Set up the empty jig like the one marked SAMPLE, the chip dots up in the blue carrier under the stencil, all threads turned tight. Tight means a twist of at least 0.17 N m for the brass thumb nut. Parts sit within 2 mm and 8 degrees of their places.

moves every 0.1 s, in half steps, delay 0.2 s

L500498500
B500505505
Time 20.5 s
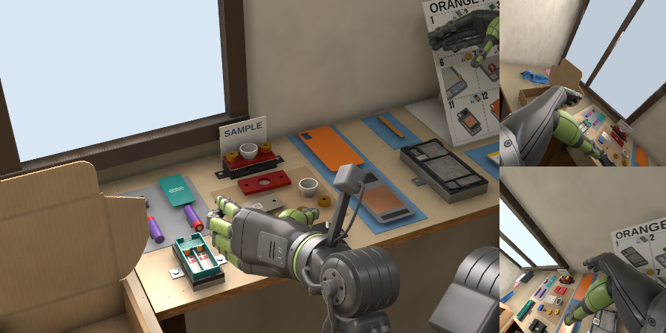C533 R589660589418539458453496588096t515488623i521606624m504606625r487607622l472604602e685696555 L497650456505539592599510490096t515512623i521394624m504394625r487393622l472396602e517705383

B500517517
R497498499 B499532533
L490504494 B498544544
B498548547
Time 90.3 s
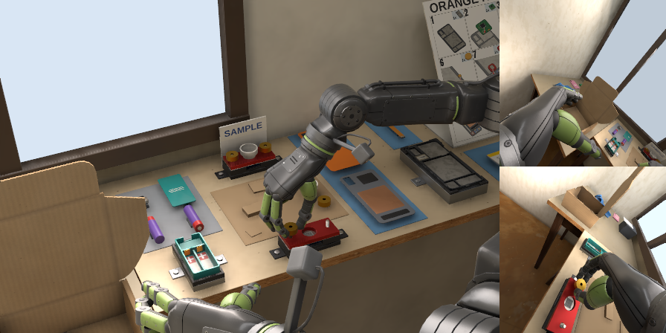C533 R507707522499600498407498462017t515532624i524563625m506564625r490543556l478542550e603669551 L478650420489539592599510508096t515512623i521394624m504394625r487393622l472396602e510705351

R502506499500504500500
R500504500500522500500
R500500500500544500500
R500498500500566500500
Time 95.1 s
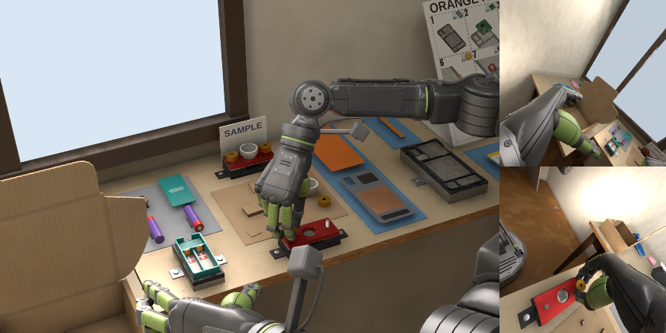C533 R507708522500600499439499421017t515530624i524561625m506563624r490540559l479540553e592667546 L478650420489539591599510508096t515512623i521394624m504394625r487393622l472396602e510705351

R501498502499578503500i498491497r499501499l500501499
R501496502498576501500
R501498502500576500500
R501498502500574500500t502515496r500502499l500501499e490468491
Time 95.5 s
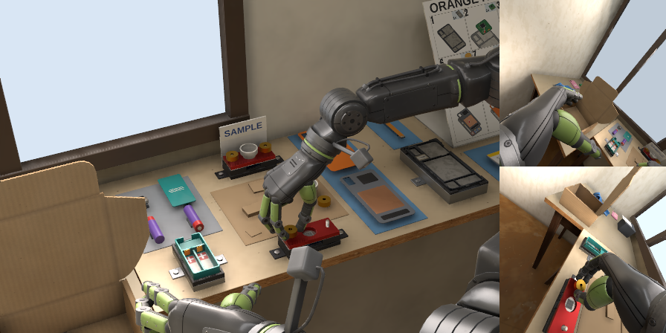C533 R507708522499600498404498472017t515530624i524561625m506563624r490541557l479541551e603657551 L478650420489539592599510508096t515512623i521394624m504394625r487393622l472396602e511705351

R501498502500580500500e480506492
R501498504499594498500e461520486
R501498504500604500500
R501498504500610500500e428486457
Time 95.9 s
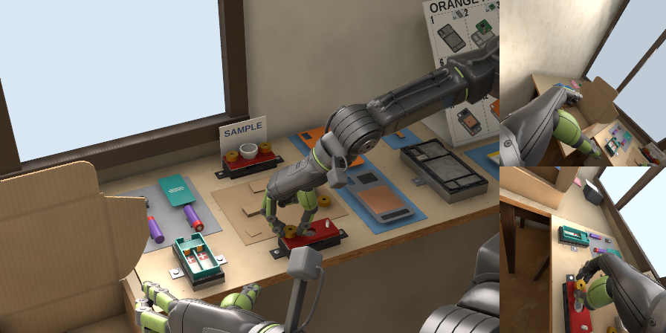C533 R507709522499600498404500528017t514530624i524561625m506563624r490543556l478542550e602651550 L478650420489539592599510508096t515512623i521394624m504394625r487393622l472396602e511705351

R503498503500610500500
R503498503500612500500e419488437
R503498503500604500500t501509497i499494498m500497499
R505498502501582497500t500502500i500499500m500499500
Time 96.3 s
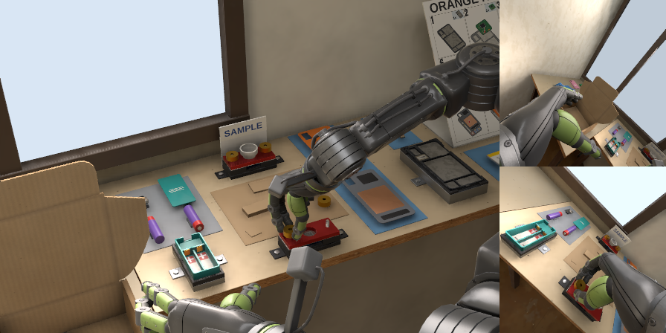C533 R507709522498600497462502593017t515530624i524561625m506563624r490543556l478542550e584650539 L478650420489539592599510508096t515512623i521394624m504394625r487393622l472396602e511705351

R505498502499546498500t500499500i500502500m500502500
R505498502500496500500t500497500i500504500m500504500
R505498502500452500500t500497500i500505500m500505500
R503498501500418500500i500503500m500502500
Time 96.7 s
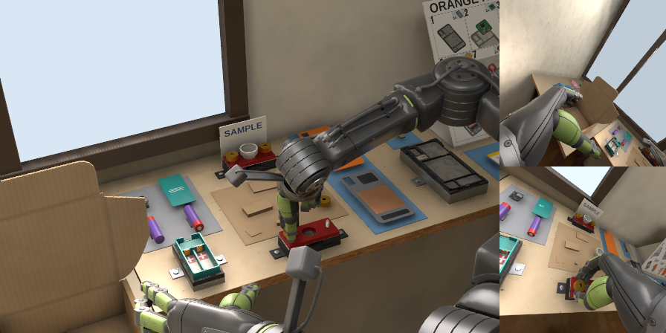C533 R507709522499600498495502600022t515527624i524564625m506565624r490543556l478542550e578651533 L478650420489539592599510508096t515512623i521394624m504394625r487393622l472396602e510705351

R500498500500398500500
R499498498501390502500i500503500r500498502l500499502
R499500498499390503500m500501501r500499504l500499503
R501500497498394501500t500499500r500498507l501498506
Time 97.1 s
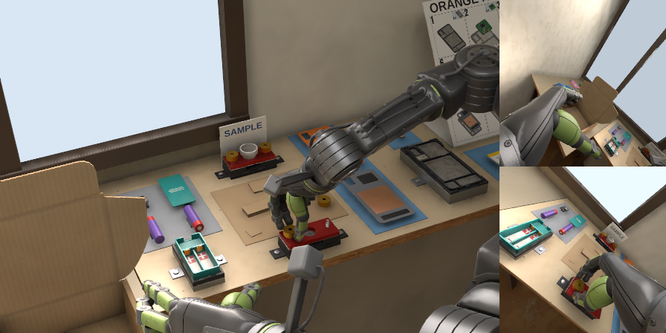C533 R507709522499600498433501574026t515525624i524567625m506567624r490543556l478542551e591652544 L478650420489539592599510508096t515512623i521394624m504394625r487393622l472396602e510705351

R502498499498400501500i499500500m500502501l501499503
R500498500499410503500r500500504
R500498500499416503500r500500502l500500502
R500498500499420503500r500500502
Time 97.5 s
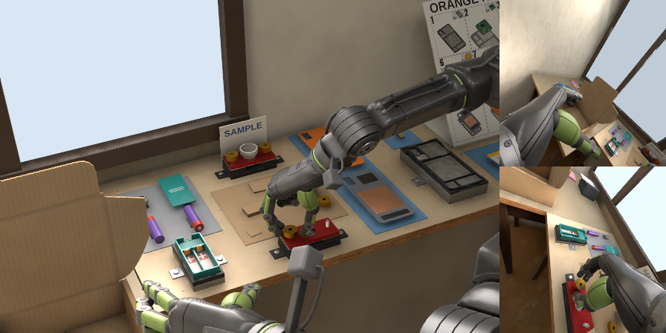C533 R507708522500600498402500518029t514525624i524569625m506568625r490541563l479540556e601656550 L478650420489539592599510508096t515512623i521394624m504394625r487393622l472396602e510705351

R501498502499422503500
R500498500500422500500r500500502l500500502
R500498500500414500500r500499501e457554479
R502498499501404502500r500499501
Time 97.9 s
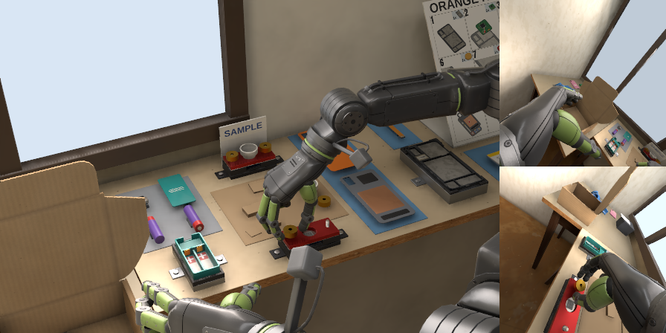C533 R507708522499600498411498454029t514525624i523569625m506569625r490541565l478540558e602664551 L478650420489539592599510508096t515512623i521394624m504394625r487393622l472396602e510705351

R503502501501396502500t501505500i500495500m501495500l501499501
R503498501501394502500
R502498499500402500500t500505500i500495500m500495500
R502498499501420502500t500501500i500499500m499500500e421472430
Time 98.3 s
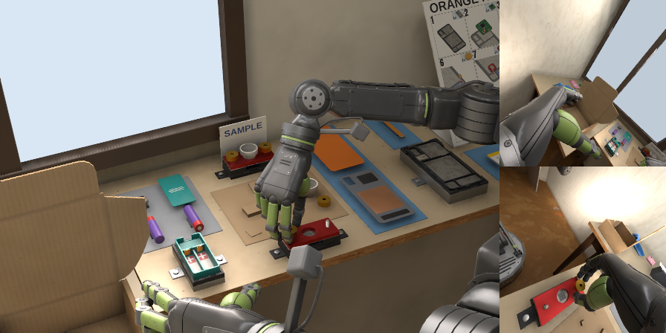C533 R507709522499600498464497407022t515528624i523565625m507565625r490540566l479539560e586670542 L478650420489539591599510508096t515512623i521394624m504394625r487393622l472396602e510705351

R502498499503454501500t500506498i500498499m500498499r500500499l500500499
R503498501502502499500t500514496i499495498m500495498r500500497l500500497
R503498501502546499500t501519494i499493498m500493497l501500497
R503498501502580499500r500500497e579512570
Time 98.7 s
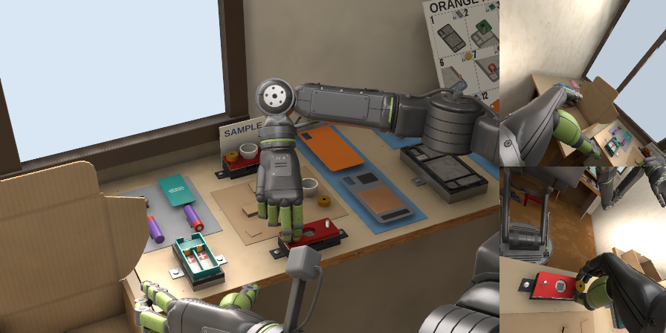C533 R507709522499600497497497400019t516528624i523562625m506562624r490540565l479539558e577667534 L477650420489539592599510508096t515512623i521394624m504394625r487393622l472396602e511705351

R500498500502598499500t501512497i500496499m500496499r500500497l501501497
R500498500502604499500r500500497
R500498500500602500500i499495499m500495498r500500497l500500498
R501498502498592501500t501513497m499494498r500500497l500500498e559472530
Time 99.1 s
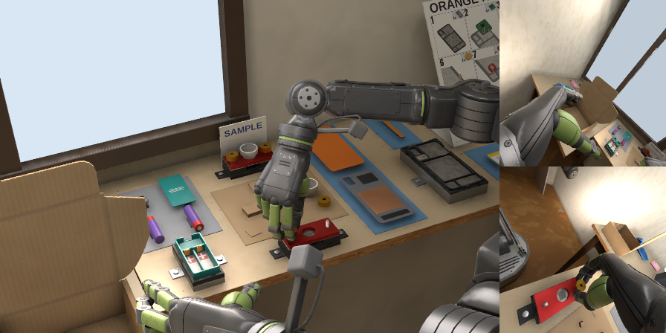C533 R507708522499600498444498417018t516529624i524562625m506563625r490540562l479540555e590669544 L478650420489539591599510508096t515512623i521394624m504394625r487393622l472396602e511705351

R503498501499586503500t501515496i499494498m499493497l500500498
R503498501500582500500t501517495i499493498r500501498l500501498
R501498502500580500500i499492498m500492497e506446500
R501498502500580500500m500491497r500501499l500501499
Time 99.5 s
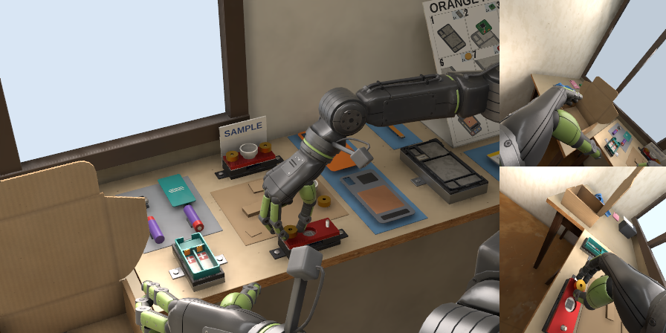C533 R507708522498600498405498470017t515530624i524561625m506563625r490540558l479540553e603664552 L478650420489539592599510508096t515512623i521394624m504394625r487393622l472396602e511705351

R501498504500584500500t502517495r499501499l500501499
R501498504498590501500e463470479
R503498503498598501500
R503498503500604500500t501516495i498492497r500502499
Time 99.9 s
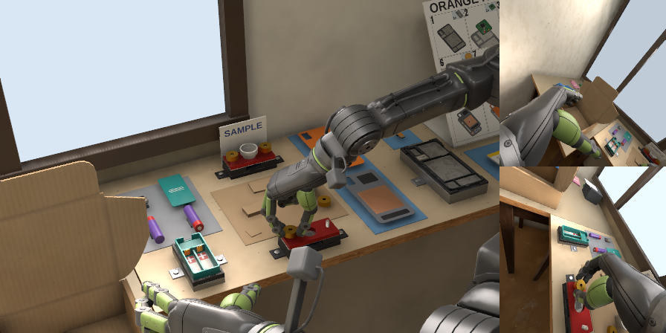C533 R507709522499600498407500537017t516530624i524561625m506563625r490541557l478541551e600653549 L478650420489539592599510508096t515512623i521394624m504394625r487393622l472396602e510705351

R503498503499610498500e418488446
R503498503499612498500t500515496i498492497m500492497
R503498503499604498500t500510497i499495498m500495498
R505498502500582500500t500503500i500499500m500499500r500499500e443508450
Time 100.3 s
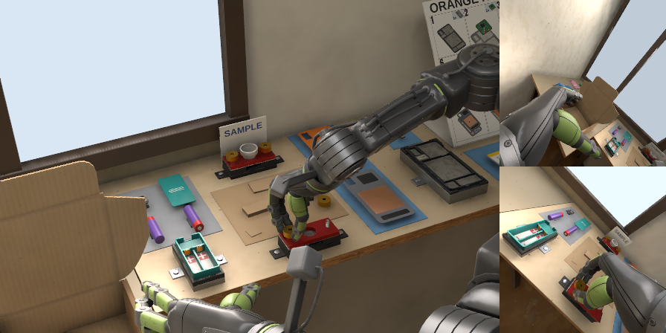C533 R507709522498600497461502592017t517530624i524561625m506562625r490543556l478541551e584651539 L478650420489539591599510508096t515512623i521394624m504394625r487393622l472396602e510705351

R507498502502558499500t500499500i500502500m500502500
R504498501502530499500t500497499i500504500m500504500
Rt500497499i500506500m500506500r500500501l500500501
Rt499497499i500506500r500499504l500499503
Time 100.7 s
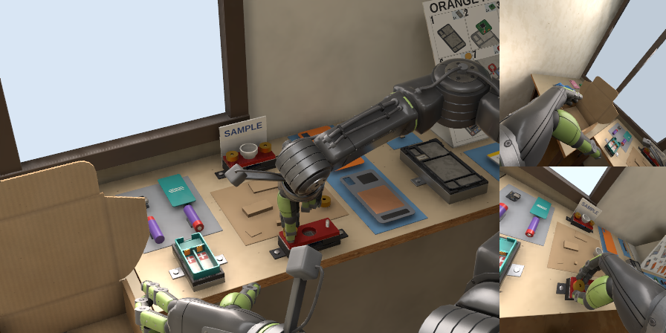C533 R507709522498600498504502600021t517527625i524563625m506563625r490542556l478541551e577652532 L478650420489539591599510508096t515512623i521394624m504394625r487393622l472396602e510705351

Rt499498500
Rt499500500i500501500r500499507l501498505
Rl500499503
Rr500500504l500500503
